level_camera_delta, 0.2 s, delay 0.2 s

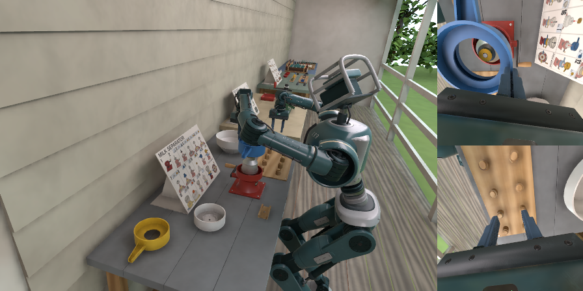R 378 576 1597, 1 100 0, -94 0 33, 44. L 131 509 1277, 0 100 1, -83 -1 55, 2. Base. Camera 1497, 2 40 92, 100 -4 0

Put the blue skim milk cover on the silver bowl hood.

R500500500 L498507500498496499498
